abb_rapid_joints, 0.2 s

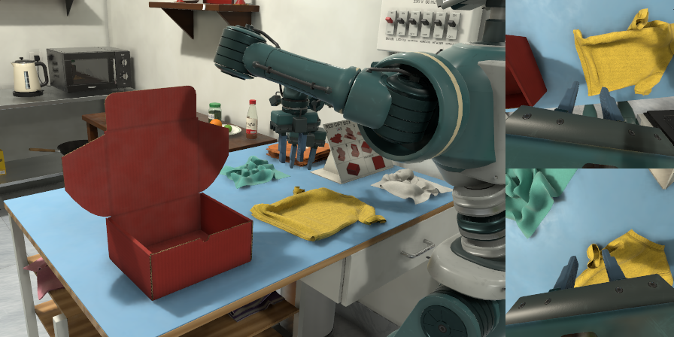R joints 87 17 -106 65 -89 67 -98, 585 -96 101, 12 4 -99, -55 -83 -10, 45. L joints 105 26 -110 100 101 -75 51, 447 83 197, 1 0 -100, -34 -94 -1, 40. Torso joints 439. Base. Camera -373 894 570, 72 -60 -33, -63 -78 3
T_ROB_R: MoveAbsJ [87.1,17.4,-106.4,65.2,-88.8,66.7,-97.5], vmax, fine, tool0;
T_ROB_R: g_MoveTo 45.4;
T_ROB_L: MoveAbsJ [105.1,26.0,-110.5,100.2,100.8,-74.5,50.6], vmax, fine, tool0;
T_ROB_L: g_MoveTo 39.6;
Set_torso [438.7];
Set_base [0.0,0.0,0.0];

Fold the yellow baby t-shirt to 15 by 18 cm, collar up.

T_ROB_R: MoveAbsJ [86.1,17.1,-106.7,65.1,-89.7,65.4,-94.3], vmax, fine, tool0;
T_ROB_L: MoveAbsJ [104.4,25.4,-111.0,98.7,100.2,-73.8,59.1], vmax, fine, tool0;
Set_base [-0.1,0.2,0.0];
